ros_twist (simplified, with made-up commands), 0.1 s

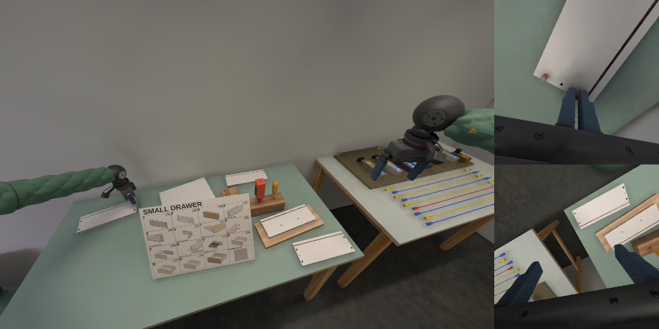R 561 -474 422, 0 0 -100, 1 100 0, 110. L 781 633 35, 1 0 -100, 71 71 0, 6. Base. Camera 148 0 800, 78 0 -62, 0 -100 0

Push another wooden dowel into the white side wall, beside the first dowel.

right_twist: {linear: {x: 0.000, y: 0.000, z: 0.000}, angular: {x: 0.00, y: 0.00, z: 0.00}}
right_gripper: {position: 0.110}
left_twist: {linear: {x: 0.000, y: 0.000, z: 0.000}, angular: {x: 0.00, y: 0.00, z: 0.00}}
left_gripper: {position: 0.017}
cmd_vel: {linear: {x: 0.000, y: 0.000}, angular: {z: 0.00}}
